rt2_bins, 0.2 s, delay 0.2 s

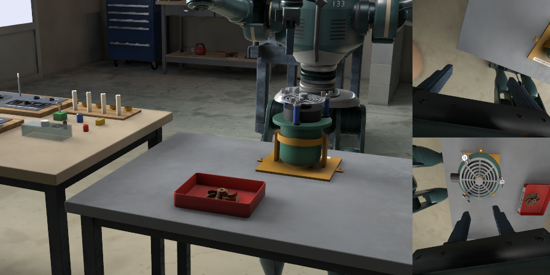R 397 -61 354, 0 -1 -100, 99 13 0, 46. L 299 373 310, 0 0 -100, 0 -100 0, 110. Base. Camera 2080 114 599, -93 -23 -29, -24 97 0

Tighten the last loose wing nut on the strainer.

1 128 128 128 128 128 128 149 128 128 128 128 128 128 0 128 128 128
